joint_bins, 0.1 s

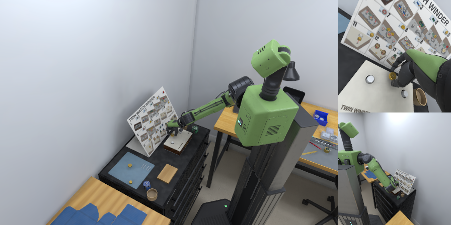R joints -25 41 107 -62 72, 340 -430 949, 1 -2 -100, 67 -74 2, 14, tips 6 26 125, 24 65 126, 7 45 69, -10 42 62. Torso joints 926. Base. Camera 637 688 2147, -18 -73 -66, -97 22 2

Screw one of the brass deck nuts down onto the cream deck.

128 128 128 128 128 7 130 130 127 127 126 127 128 128 128 128 128 128 128 128 128 128
